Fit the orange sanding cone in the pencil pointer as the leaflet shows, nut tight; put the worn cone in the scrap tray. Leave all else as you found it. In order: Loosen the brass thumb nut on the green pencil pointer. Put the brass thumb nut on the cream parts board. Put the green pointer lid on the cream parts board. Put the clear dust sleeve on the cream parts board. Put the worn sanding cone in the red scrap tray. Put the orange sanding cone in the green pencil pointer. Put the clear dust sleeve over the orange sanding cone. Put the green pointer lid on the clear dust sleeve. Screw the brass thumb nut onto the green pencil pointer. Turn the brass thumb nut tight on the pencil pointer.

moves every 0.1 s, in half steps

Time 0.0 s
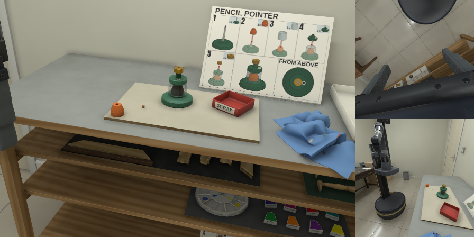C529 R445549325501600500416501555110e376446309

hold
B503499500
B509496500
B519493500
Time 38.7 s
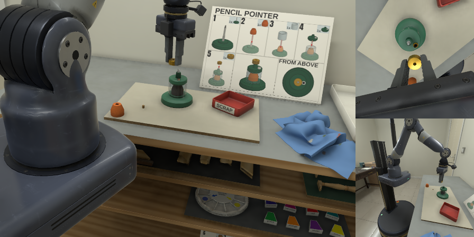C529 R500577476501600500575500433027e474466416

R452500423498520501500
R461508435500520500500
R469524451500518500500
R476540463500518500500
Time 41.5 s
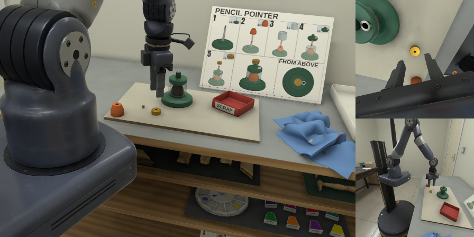C529 R489592460500600500537500407043e472466417

R507430510500510500506
R515444521500510500500
R522458531498510501514
R529474543498510501500
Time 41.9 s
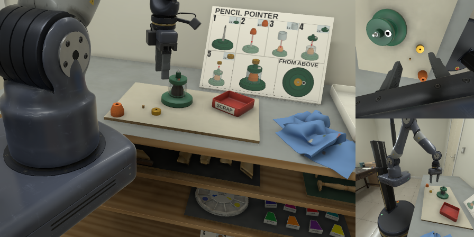C529 R493581465500600500530500404057e471462411

R536486553500512500511
R543494563500512500500
R546500568500510500506
R538502556502508499500
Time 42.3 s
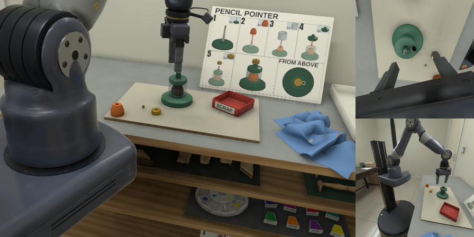C529 R501580478499600499522500403072e475469419

R524500537502506499500
R512498516
hold
hold
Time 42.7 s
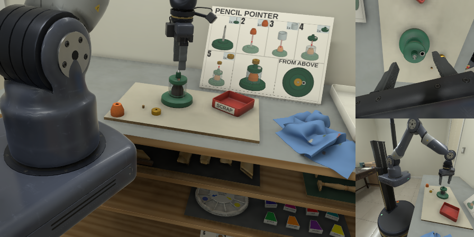C529 R504580483500600500520500402072e477472422

hold
R500524500
R500550500
R500556497
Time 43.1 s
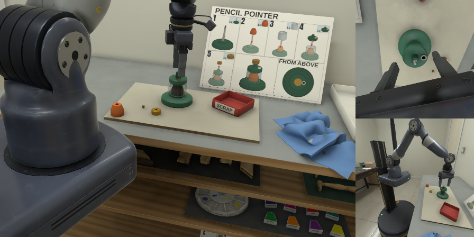C529 R504587483500600500520500402072e478474424

R499546496
R499526496
R499510498
hold
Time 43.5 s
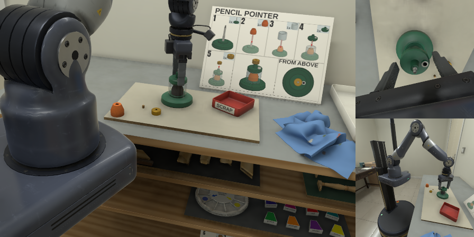C529 R504592483500600500520500402072e479477427

hold
R500498497500500500460
R500498497500500500460
R500498497500500500460
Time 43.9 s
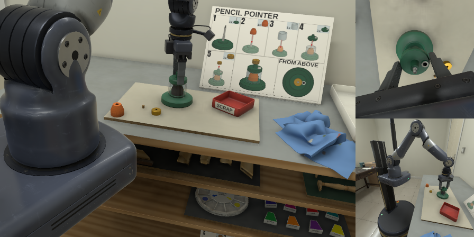C529 R504592483500600500520500402058e479478427

R500498497500500500460
R499498498500500500490
R499498498500500500490
R500494497500500500490
R500476497
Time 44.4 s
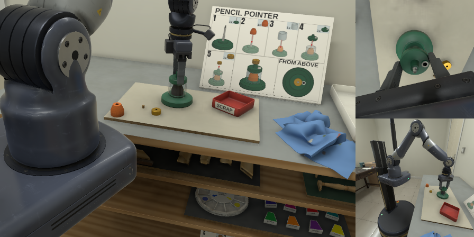C529 R504592483500600500520500402057e479477427

R500454500
R499438498
R502430496
R508434484
